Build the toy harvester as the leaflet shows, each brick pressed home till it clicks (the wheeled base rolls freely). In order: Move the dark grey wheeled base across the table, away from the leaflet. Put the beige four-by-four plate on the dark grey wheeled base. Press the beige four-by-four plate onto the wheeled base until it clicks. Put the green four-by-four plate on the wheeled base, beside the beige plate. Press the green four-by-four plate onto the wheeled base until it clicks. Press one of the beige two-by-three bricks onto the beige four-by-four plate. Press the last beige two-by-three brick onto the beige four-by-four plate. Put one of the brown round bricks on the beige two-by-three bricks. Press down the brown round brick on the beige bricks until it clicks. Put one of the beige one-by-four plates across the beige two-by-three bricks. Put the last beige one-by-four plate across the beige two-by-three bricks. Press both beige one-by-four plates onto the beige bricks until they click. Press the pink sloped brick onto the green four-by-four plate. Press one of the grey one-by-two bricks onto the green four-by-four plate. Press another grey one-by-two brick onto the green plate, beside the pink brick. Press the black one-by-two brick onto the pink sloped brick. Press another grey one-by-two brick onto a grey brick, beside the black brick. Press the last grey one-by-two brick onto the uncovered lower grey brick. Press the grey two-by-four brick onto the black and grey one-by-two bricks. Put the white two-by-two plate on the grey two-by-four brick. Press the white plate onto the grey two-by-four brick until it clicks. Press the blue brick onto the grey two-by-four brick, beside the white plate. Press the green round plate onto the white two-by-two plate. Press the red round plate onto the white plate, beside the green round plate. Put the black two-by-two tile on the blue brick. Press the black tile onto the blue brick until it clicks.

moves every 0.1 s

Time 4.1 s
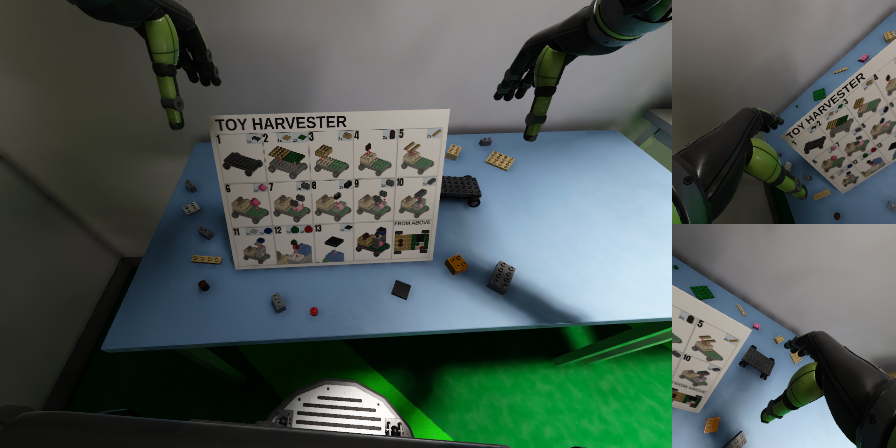C551 R567552346500600500506500600096t515488623i521606624m504606625r487607622l472604602e616542279 L451542338500600500493500400096t515512623i521394624m504394625r487393622l472396602e385527286 E504551

R500499499 L500499499
R500497499 L500497499
R500493499e500494500 L500493499e500494500
R500486499e500487500 L500487499e500487500
R500480499e500481500 L500480499e500481500
